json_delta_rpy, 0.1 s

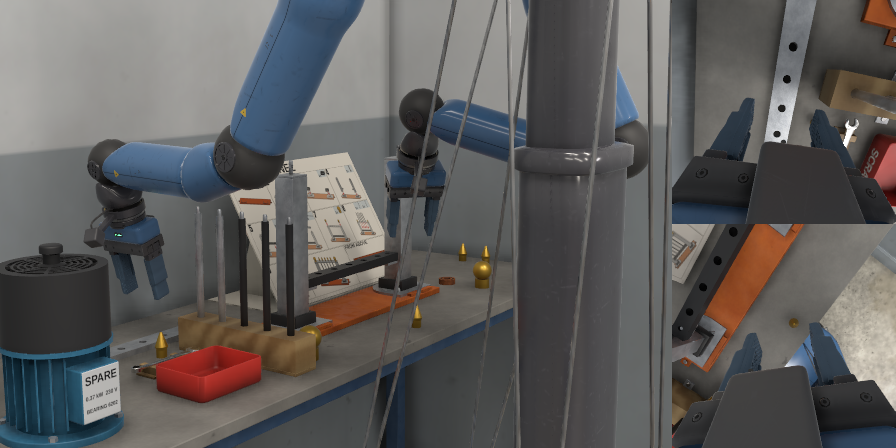R 280 -232 183, 26 -26 -93, -70 -72 1, 56. L 585 117 101, 0 -26 -97, -100 -2 0, 64. Base. Camera -649 1226 483, 59 -79 -17, -80 -60 -1

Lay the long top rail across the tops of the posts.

{"base": {"forward": -1.6, "left": 6.1, "turn_left": 0.0}}
